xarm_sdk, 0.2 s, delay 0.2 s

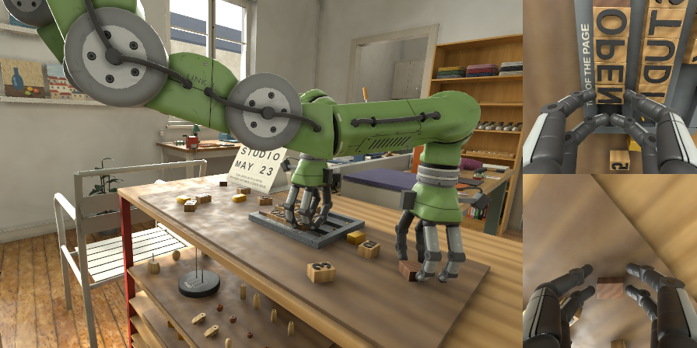R 563 -414 31, 0 0 -100, -61 -80 0, 46, tips 18 -31 147, 18 31 146, -18 31 147, -18 -31 147. L 520 -176 41, 0 0 -100, 99 10 0, 34, tips 19 25 147, 18 -26 147, -18 -7 141, -18 8 141. Base. Camera 42 -614 285, 60 78 -20, 80 -60 3
right.set_servo_cartesian([563.0, -413.9, 31.1, -179.9, 0.2, -37.2])
right.set_gripper_position(310)
right.move_thumb(18.0, -31.2, 146.6)
right.move_index(18.4, 30.9, 146.3)
right.move_middle(-18.4, 30.9, 146.6)
right.move_ring(-18.4, -30.8, 146.7)
left.set_servo_cartesian([520.1, -176.3, 40.6, -179.9, -0.2, 95.7])
left.set_gripper_position(232)
left.move_thumb(18.8, 24.7, 146.7)
left.move_index(18.4, -25.6, 146.5)
left.move_middle(-18.4, -7.4, 141.1)
left.move_ring(-18.4, 7.7, 140.8)
base.move(0.0, 0.0, 0.0)

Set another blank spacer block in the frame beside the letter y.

right.set_servo_cartesian([563.1, -414.5, 30.5, -179.9, 0.2, -37.2])
right.set_gripper_position(222)
right.move_thumb(18.0, -22.7, 146.6)
right.move_index(18.4, 22.8, 146.2)
right.move_middle(-18.4, 22.4, 146.6)
right.move_ring(-18.4, -22.3, 146.7)
left.set_servo_cartesian([519.5, -173.5, 39.6, -179.8, -0.2, 95.8])
left.set_gripper_position(133)
left.move_thumb(18.8, 20.2, 145.7)
left.move_index(18.4, -19.6, 145.1)
left.move_middle(-18.4, -7.3, 141.1)
left.move_ring(-18.4, 7.4, 140.7)
base.move(0.0, -0.1, 0.0)
